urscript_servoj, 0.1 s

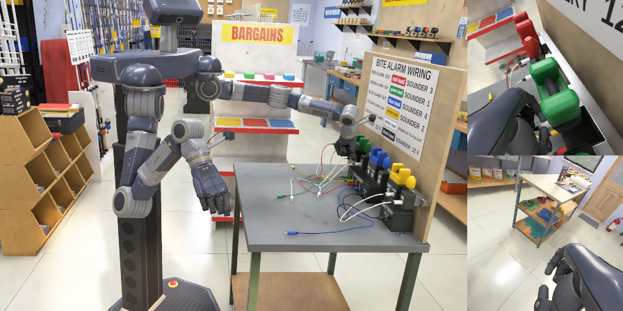R joints 67 28 -47 126 14 -105 43, 421 -345 184, 19 18 -97, 70 -71 0, 8, tips 17 30 106, 18 63 108, 7 44 74, -10 40 66, -21 39 60. L joints 31 83 -92 31 58 -85 131, 651 454 121, 34 -3 -94, 49 -85 21, 0, tips 14 -36 106, 19 -56 109, 7 -46 62, -10 -44 55, -22 -42 51. Torso joints 627. Base. Camera 793 -1163 661, -37 87 -33, 91 41 5
servoj([1.1650, 0.4922, -0.8271, 2.1988, 0.2440, -1.8250, 0.7576]) # right
rq_move(233) # right
set_thumb([0.017, 0.030, 0.106]) # right
set_index([0.018, 0.063, 0.108]) # right
set_middle([0.007, 0.044, 0.074]) # right
set_ring([-0.010, 0.040, 0.066]) # right
set_little([-0.021, 0.039, 0.060]) # right
servoj([0.5358, 1.4435, -1.5978, 0.5394, 1.0193, -1.4885, 2.2815]) # left
rq_move(255) # left
set_thumb([0.014, -0.036, 0.106]) # left
set_index([0.019, -0.056, 0.109]) # left
set_middle([0.007, -0.046, 0.062]) # left
set_ring([-0.010, -0.044, 0.055]) # left
set_little([-0.022, -0.042, 0.051]) # left
set_torso([0.627])
set_base([0.000, 0.000, 0.0000])

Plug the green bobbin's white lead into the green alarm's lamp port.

servoj([1.1598, 0.4944, -0.8290, 2.1941, 0.2411, -1.8237, 0.7617]) # right
set_thumb([0.017, 0.031, 0.106]) # right
set_middle([0.007, 0.043, 0.073]) # right
set_little([-0.021, 0.039, 0.059]) # right
servoj([0.5056, 1.4470, -1.5929, 0.4711, 1.0188, -1.4662, 2.2475]) # left
set_thumb([0.020, -0.054, 0.094]) # left
set_index([0.023, -0.037, 0.094]) # left
set_middle([0.007, -0.045, 0.062]) # left
set_ring([-0.010, -0.044, 0.056]) # left
set_base([0.000, 0.000, 0.0001])
